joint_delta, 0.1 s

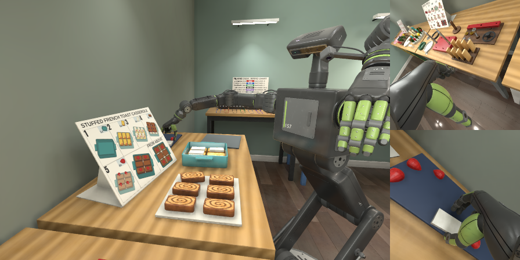R joints 96 82 -105 80 74 -48 30, 494 -590 905, -1 -1 -100, 91 -40 0, 49, tips 15 15 124, 24 79 125, 6 79 125, -10 41 66, -22 39 60. L joints 107 82 -62 128 83 -109 63, 351 369 1140, 1 0 -100, -91 -42 -1, 96, tips 15 12 123, 21 -106 124, 4 -106 125, -13 -107 122, -28 -104 102. Torso joints 387. Base. Camera 760 621 1247, -33 -92 -23, -94 34 0

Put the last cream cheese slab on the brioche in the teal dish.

R473494492492494534515499t500500500i500500500m500500500r500500500l500500499
